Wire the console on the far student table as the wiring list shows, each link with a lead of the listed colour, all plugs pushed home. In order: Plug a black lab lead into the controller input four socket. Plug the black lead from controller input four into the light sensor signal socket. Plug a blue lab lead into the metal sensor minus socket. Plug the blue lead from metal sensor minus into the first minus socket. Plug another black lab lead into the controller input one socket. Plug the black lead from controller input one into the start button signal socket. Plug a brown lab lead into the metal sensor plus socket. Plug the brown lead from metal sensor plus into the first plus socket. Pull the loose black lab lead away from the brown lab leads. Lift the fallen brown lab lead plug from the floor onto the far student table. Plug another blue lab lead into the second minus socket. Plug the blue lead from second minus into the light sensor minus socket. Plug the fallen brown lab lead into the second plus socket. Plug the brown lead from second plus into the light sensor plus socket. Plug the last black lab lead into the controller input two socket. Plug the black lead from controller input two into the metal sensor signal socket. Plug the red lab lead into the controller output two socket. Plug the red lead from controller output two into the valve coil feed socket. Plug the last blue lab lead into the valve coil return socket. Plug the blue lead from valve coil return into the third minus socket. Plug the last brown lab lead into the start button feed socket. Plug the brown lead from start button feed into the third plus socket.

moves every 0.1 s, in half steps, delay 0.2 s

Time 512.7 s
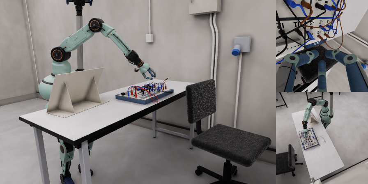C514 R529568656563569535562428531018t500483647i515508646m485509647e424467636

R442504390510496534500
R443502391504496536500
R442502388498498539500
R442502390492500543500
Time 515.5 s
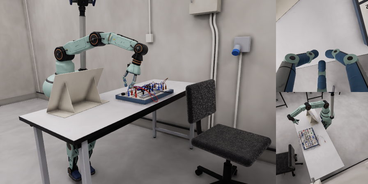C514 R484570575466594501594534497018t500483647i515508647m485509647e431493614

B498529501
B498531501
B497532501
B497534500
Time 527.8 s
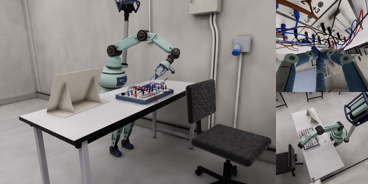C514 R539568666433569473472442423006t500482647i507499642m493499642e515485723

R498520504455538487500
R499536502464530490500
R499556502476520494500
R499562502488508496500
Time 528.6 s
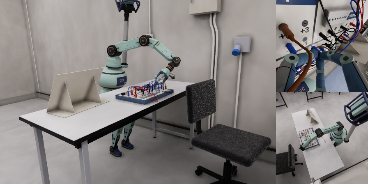C514 R538583667429564470442423473006t500482647i507499642m493499642e519497722

hold
R501506503498500499500
R503510504496500498500
R501510503
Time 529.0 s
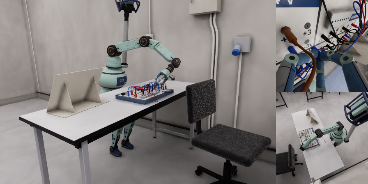C514 R538585667429564470442423473006t500482647i507499642m493499642e519498722

R500508500
R500508500
R500508500
R500506500
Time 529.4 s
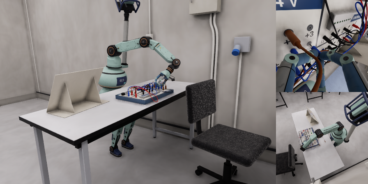C514 R538588668430564469442423474006t500482647i507499642m493499642e519499722

R500506500
hold
hold
hold
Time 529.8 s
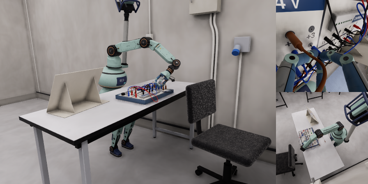C514 R538589668430564469442423474005t500482647i507499642m493500642e520500722

R502504501
R502508501500500496500
R500512500506500485500
R500514500511500479500
R500514500508500484500
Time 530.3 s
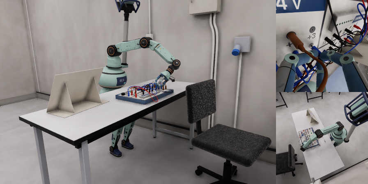C514 R539589668430565469441424474005t500482647i507500642m493500642e520500722

R500518500504500493500
R502520501i482493487m517494488
R502522501m517492488
R500520500i482492487
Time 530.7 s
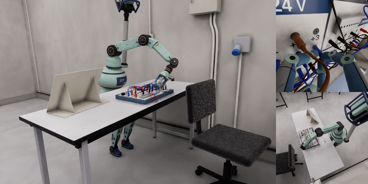C514 R539591668437573472433431471006t500482647i507503642m494503642e518495721

R500522500
hold
hold
hold
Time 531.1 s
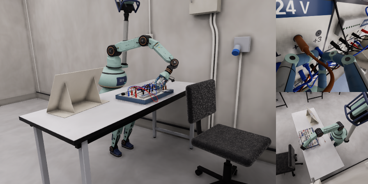C514 R539593668437573472433431471007t500482647i507505643m493505643e518497721

R496510498i509504505m490504505
R496500498i511504505m488504505
R496494498i512505506m487505506
R498488499i508504503m493503503
R500488500i500501500m500501500
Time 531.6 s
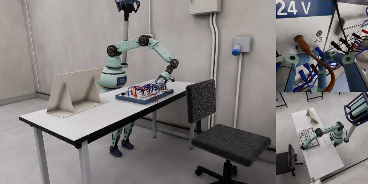C514 R539593668437573472433432470013t500483647i511506645m489507645e518496721

R500490500i497499499m503499499
R500488500
R502482501i498499499m502499499
R504474502
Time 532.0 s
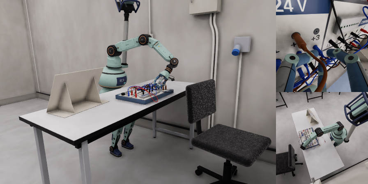C514 R539590668438573472433432470022t500482647i517510648m483509648e517494721

R505466503
R507456504
R505446503503500499500
R496434507510498498500
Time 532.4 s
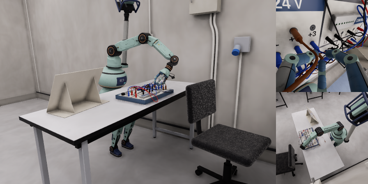C514 R540585668438573472433432470019t500482647i515509647m485508647e517490722

R482428513520494497500
R465450527537490494500
R450476539552486491500
R443494544558484488500
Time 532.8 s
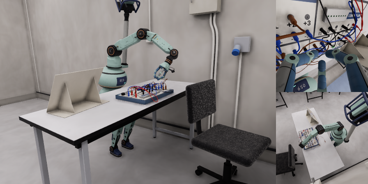C514 R539573670439575475433434466019t500482647i515509647m485508647e513479724

R441500548559484486500
R438504549559484482500
R435508550558486476500
R432510552554490470500
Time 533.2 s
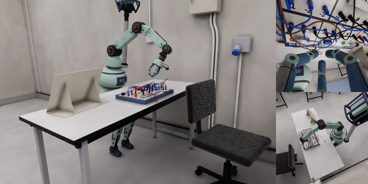C514 R527569680448586502435462434019t500483647i515509647m485508647e503466722

R430510556552492466500
R428508559550496461500
R424510562546500456500
R420510562539506452500
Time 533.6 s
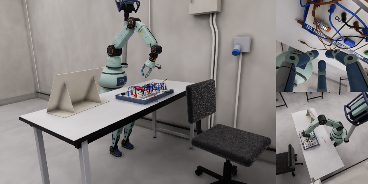C514 R514571693466588532439505421019t500483647i515509647m485508647e491457719

R419510564532512451500
R421512565525518452500
R422516567518524453500
R424522566512530459500
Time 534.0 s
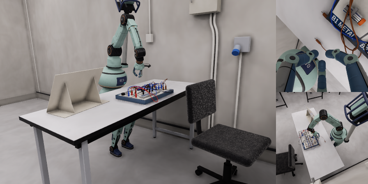C514 R500572705493583555445542428019t500483647i515509647m485508647e477450715

R432536566508530463500
R456558554503524468500
R480576542498516474500
R498574526497506485500
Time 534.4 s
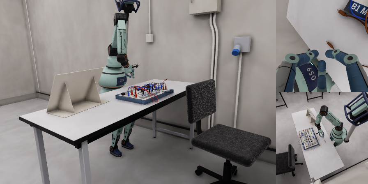C514 R483578721535571561452569446019t500483647i515509647m485508647e462450707

R505560516
R505534507
R501512503
hold
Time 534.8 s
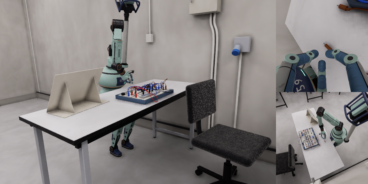C514 R482593728548566558458575449019t500483647i515509647m485508647e459465693

R500500500
R502504501
R511526508499500502500
R518546516
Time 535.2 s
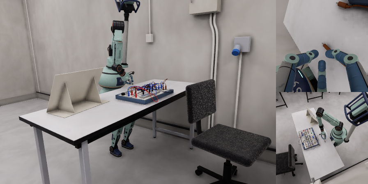C514 R482595728548567557458575448019t500483647i515509647m485508647e459467693

R514546516
R508536511
R503526504
R502520501
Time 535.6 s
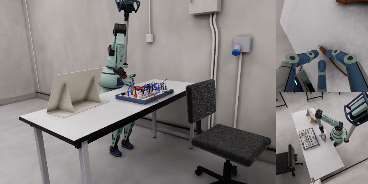C514 R485602731547567557457574448019t500483647i515509647m485508647e464474689

R500510500
hold
hold
Ri491496499m509495499
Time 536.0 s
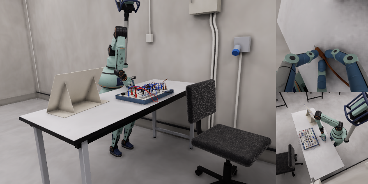C514 R485606731547567557458574448018t500483647i515507646m485508646e465479687

Ri483492491m517491491
hold
Ri489494492m511494492
Ri491498494m509499494
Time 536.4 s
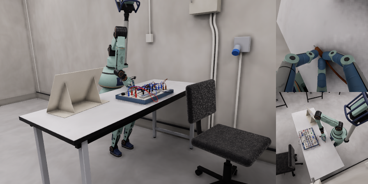C514 R485607731547567557457574448006t500483647i507503644m493502644e465479687

Ri491500495
hold
hold
hold
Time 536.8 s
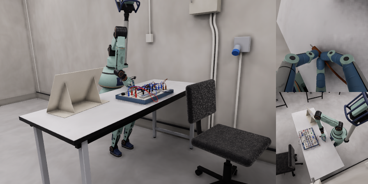C514 R485607731547567557457574448005t500483647i507501642m493500642e465479687

R500496500
R500492500
R500484500
R501474498
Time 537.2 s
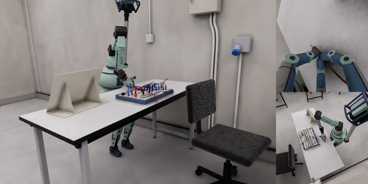C514 R485606731547567557457574448005t500483647i507501642m493501642e465478687

R500456491494496495500
R503446481487488486500
R505456464476480476500
R507472452468472470500
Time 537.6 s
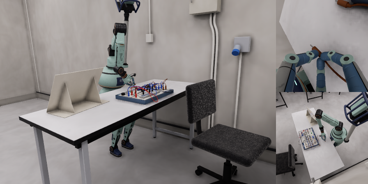C514 R485598730548568556461573445005t500483647i507501642m493501642e464472691

R507478443463468467500
R507478440462468464500
R507476440462470464500
R508474438462472464500
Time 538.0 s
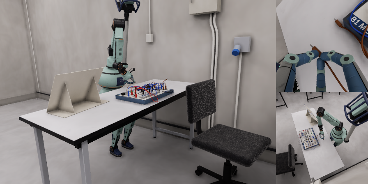C514 R487592719552570549491562422005t500483647i507501642m493501642e460462696

R506470437462472464500
R504468437460472463500
R504466437460472465500
R503464438459474467500
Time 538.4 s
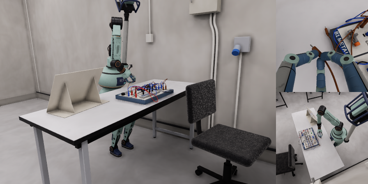C514 R488585705560568541523535409005t500483647i507501642m493501642e456459698

R504464437459474467500
R506466437456472468500
R506472437455472470500
R508476438455472474500
